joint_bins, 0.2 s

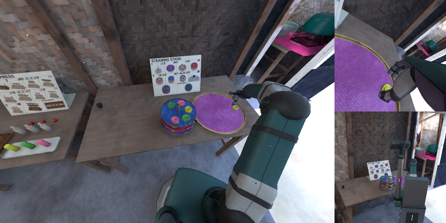R joints 3 45 82 17 0, 746 -24 72, 0 0 -100, 100 -6 0, 53, tips 15 12 124, 21 81 125, 4 81 125. Torso joints 565. Base. Head 24 53. Camera 8 203 709, 55 25 -80, 41 -91 0

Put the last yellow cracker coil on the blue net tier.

136 136 121 128 128 142 128 128 128 128 128 128 128 128 128 128 128 128 128 128 128
